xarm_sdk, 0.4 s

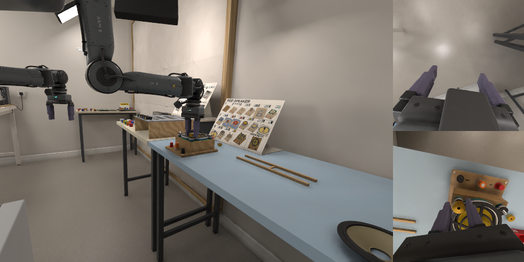R 291 -522 898, 0 0 -100, 56 83 0, 33. L 428 180 926, 0 0 -100, 0 -100 0, 94. Camera -510 -545 1055, 98 0 -18, 1 -100 4
right.set_servo_cartesian([291.3, -521.6, 897.6, -179.9, 0.1, 145.9])
right.set_gripper_position(296)
left.set_servo_cartesian([427.9, 179.6, 925.5, -180.0, 0.0, 0.0])
left.set_gripper_position(850)

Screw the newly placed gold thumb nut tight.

right.set_servo_cartesian([291.9, -521.7, 897.8, -180.1, 0.2, 196.2])
left.set_servo_cartesian([428.0, 179.5, 925.6, -180.0, 0.0, 0.0])
